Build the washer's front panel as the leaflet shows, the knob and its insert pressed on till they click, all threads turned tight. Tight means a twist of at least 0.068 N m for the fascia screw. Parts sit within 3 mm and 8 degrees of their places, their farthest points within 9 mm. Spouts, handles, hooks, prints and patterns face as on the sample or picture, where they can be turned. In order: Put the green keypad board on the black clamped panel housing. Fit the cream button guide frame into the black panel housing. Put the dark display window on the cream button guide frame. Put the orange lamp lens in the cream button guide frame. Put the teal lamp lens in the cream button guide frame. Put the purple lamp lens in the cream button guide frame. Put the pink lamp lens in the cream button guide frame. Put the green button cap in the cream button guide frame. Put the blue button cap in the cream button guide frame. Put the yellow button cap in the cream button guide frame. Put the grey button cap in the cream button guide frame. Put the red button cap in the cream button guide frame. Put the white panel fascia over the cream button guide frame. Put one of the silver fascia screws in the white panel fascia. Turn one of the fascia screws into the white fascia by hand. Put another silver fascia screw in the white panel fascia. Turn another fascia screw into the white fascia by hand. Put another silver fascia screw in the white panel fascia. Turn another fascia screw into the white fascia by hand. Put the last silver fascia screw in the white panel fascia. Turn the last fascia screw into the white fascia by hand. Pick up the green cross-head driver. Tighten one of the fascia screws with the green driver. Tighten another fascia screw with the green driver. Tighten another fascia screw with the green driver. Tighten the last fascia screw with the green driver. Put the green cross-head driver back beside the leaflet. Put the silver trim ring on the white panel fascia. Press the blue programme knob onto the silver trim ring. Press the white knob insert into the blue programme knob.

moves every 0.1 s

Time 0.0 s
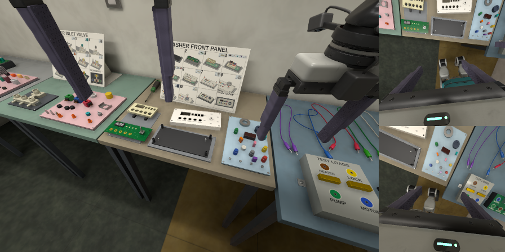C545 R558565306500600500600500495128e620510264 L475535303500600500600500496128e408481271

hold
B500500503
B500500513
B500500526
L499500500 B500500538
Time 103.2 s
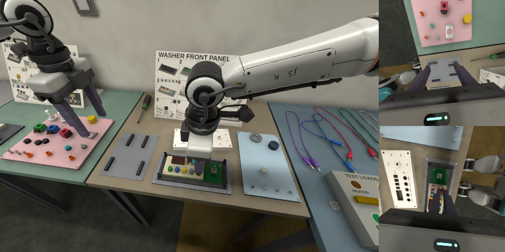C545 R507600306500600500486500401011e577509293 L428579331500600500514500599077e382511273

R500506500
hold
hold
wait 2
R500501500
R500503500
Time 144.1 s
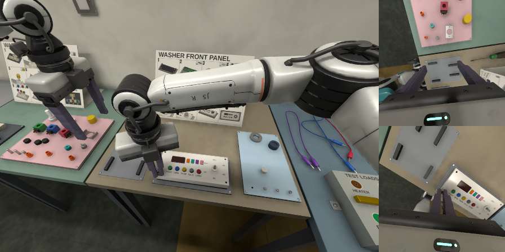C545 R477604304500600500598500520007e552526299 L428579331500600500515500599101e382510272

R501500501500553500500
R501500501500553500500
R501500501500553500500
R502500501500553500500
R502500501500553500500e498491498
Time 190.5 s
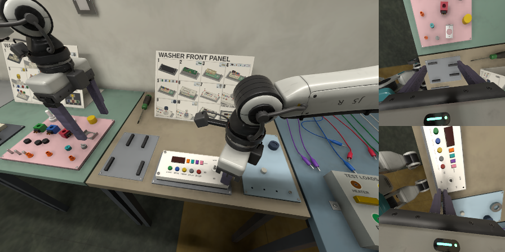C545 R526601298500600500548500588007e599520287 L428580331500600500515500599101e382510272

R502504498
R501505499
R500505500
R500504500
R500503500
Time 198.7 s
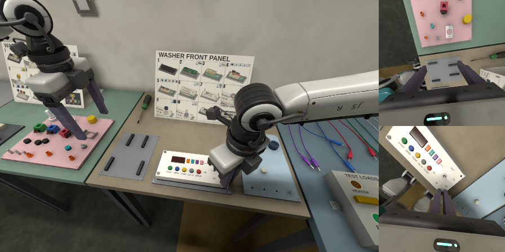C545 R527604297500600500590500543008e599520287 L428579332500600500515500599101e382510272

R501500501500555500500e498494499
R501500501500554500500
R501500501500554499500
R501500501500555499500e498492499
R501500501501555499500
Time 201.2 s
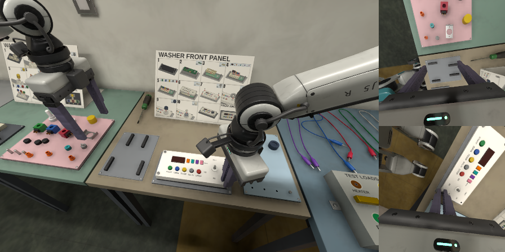C545 R527604297500600500480500598008e592501283 L428579331500600500515500599101e382510272

hold
hold
hold
hold
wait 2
R500501500500477500500e501502501
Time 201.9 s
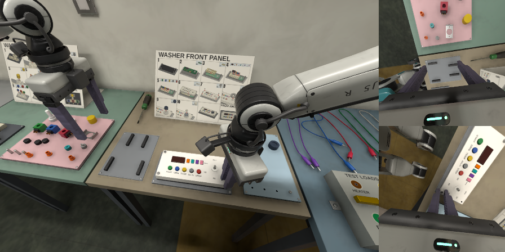C545 R527604297500600500481500598013e592501283 L428579331500600500515500599101e382510272

R500501500500455500500
R501501500500446500500
R500501500500445500500
R500501500500445500500
R499500500500445500500e503508502
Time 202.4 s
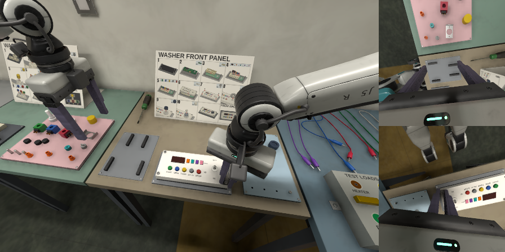C545 R527604297500600500410500543013e594507285 L428579331500600500515500599101e382510272

R500500500500446500500
R500500500500446500500
R500500500500446500500e504508502
R500500500500446500500
R500500500500446500500
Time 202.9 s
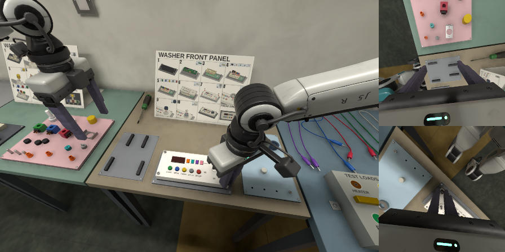C545 R527604297500600500416500446014e596511286 L428579331500600500515500599101e382510272

R500500500500446500500e503506501
R500500500500446500500
R500500500500446500500
R500500500500446500500e501507501
R500500500500446500500
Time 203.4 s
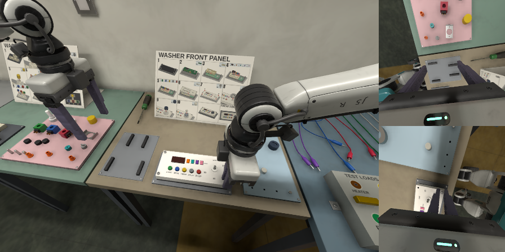C545 R527604297500600500502500400014e598515286 L428580331500600500515500599101e382510272

R500500500500446500500e500506501
R500500500500446500500
R500500500500446500500
R500500500500446500500e499504501
R500500500500446500500
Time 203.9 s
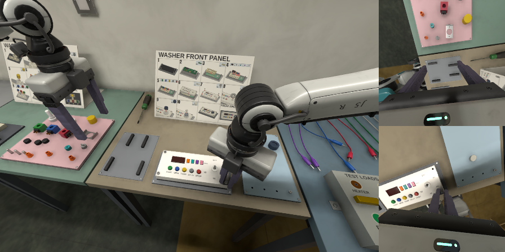C545 R527604297500600500581500441014e599518287 L428579331500600500515500599101e382510272

R500500500500446500500
R500500500500446499500
R500500500500446499500e499502501
R500500500500446500500
R500500500500446500500
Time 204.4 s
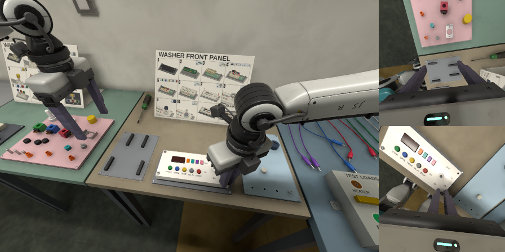C545 R527604297500600500593500538014e600520287 L428579331500600500515500599101e382510272

R500500500500446500500e500503501
R500500500500450500500
R500500500500469500500
R500500500500489500500
hold
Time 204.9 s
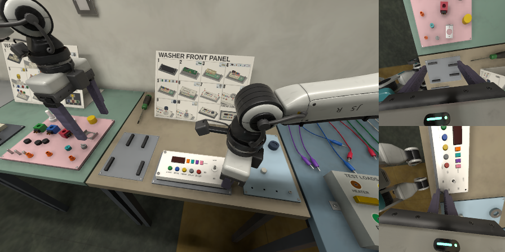C545 R527604297500600500539500592014e600522287 L428580331500600500515500599101e382510272

R500500500500500500487
hold
hold
hold
hold
hold
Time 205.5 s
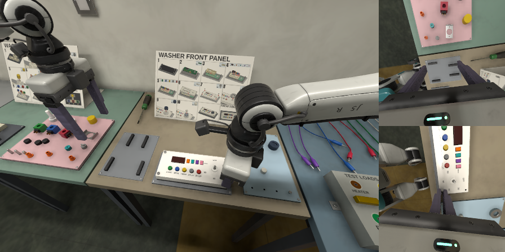C545 R527604297500600500538500592008e600522287 L428580331500600500515500599101e382510272

R500500501500523500500
R500500501500545500500
R500500501500553499500e497493500
R500500501500554499500
R500500501500555500500
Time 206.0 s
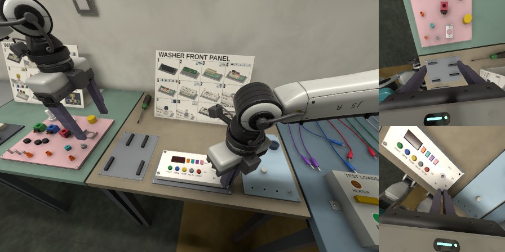C545 R527604297500600499594500534008e599520287 L428579331500600500515500599101e382510272

R501500501501555500500e499494499
R501500501501555500500
R501500501500554500500
R501500501500554500500e498494499
R501500501500555499500
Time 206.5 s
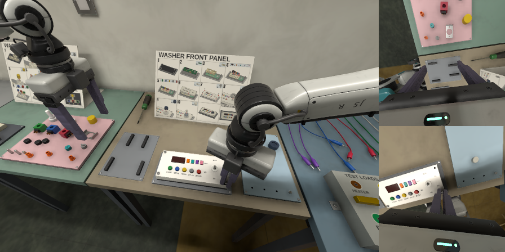C545 R526604297499600500578500438008e599518287 L428579331500600500515500599101e382510272

R501500501500555499500
R502500501500555499500e498493499
R502500501500555500500
R502500501501554499500
R502500501500554499500e496491499
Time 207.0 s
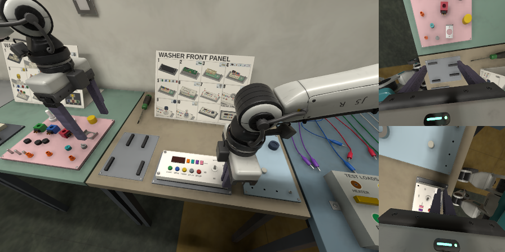C545 R526604297500600500488500401008e598515286 L428579331500600500515500599101e382510272

R502500500500555499500
R502501500500555499500
R502501500500554499500
R502501500500554499500e496491498
R502501500500555499500
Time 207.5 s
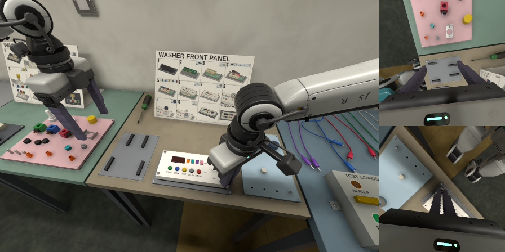C545 R526604297499600500414500449008e596511286 L428579331500600500515500599101e382510272

R501501500500555499500
R501501500500555499500
R501501500500554500500e495489498
R501501500500554500500
R501501500500554500500
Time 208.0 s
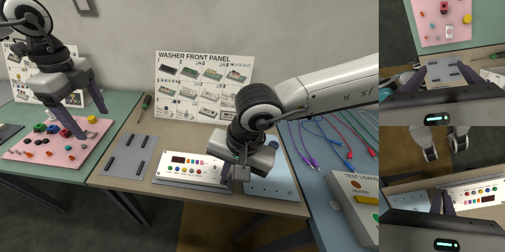C545 R527604297500600500417500556008e594506285 L428579332500600500515500599101e382510272

R501501500500554500500
R500501500500554500500e493489498
R500501500500550500510
R500501500500532500506
hold
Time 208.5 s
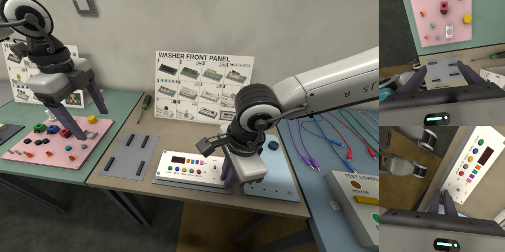C545 R527604297500600500480500598013e592502284 L428580331500600500515500599101e382510272

hold
hold
hold
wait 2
R500501500500477500500
R500501500500454500500
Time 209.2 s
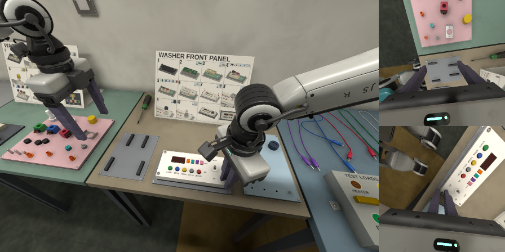C545 R527604297500600500469500595014e592502284 L428580331500600500515500599101e382510272

R501501500500446500500
R500501500500445500500e504508502
R499501500500445500500
R499500500500446500500
R500500500500446500500
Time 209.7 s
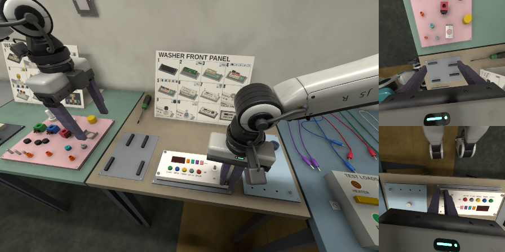C545 R527604297500600500401500514014e595507285 L428579331500600500515500599101e382510272

R500500500500446500500
R500500500500446500500e503507501
R500501500500446500500
R500500500500446500500
R500500499500446500500e502506501
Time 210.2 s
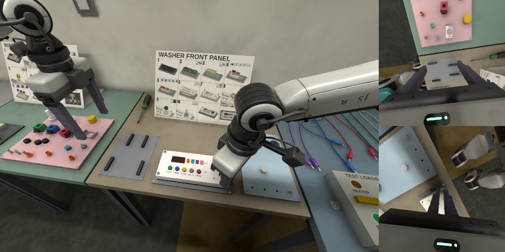C545 R527604297500600500429500430014e597512286 L428579331500600500515500599101e382510272

R500500500500446500500
R500500500500446500500
R500500500500446500500e502506501
R500500500500446500500
R500500500500446500500
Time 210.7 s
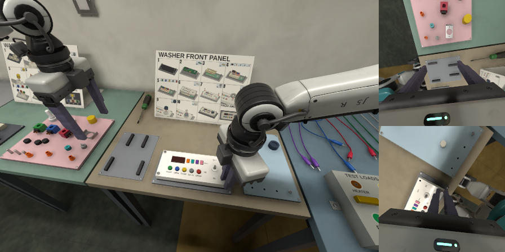C545 R527604297500600500532500405014e598515286 L428579331500600500515500599101e382510272

R500500500500446499500e502504501
R500500500500446499500
R500500500500446500500
R500500500499446500500e501505501
R500500500500445500500
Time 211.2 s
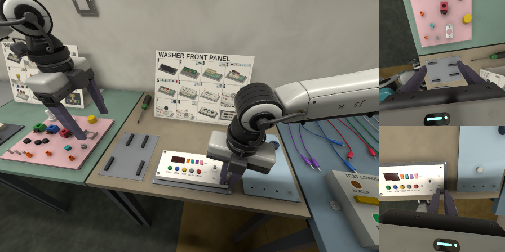C545 R527604297500600500598500478014e599519287 L428579331500600500515500599101e382510272

R500500500500446500500
R500500500500446500500e499504501
R500500500500446500500
R500500500500446500500
R500500500500446500500e501501500
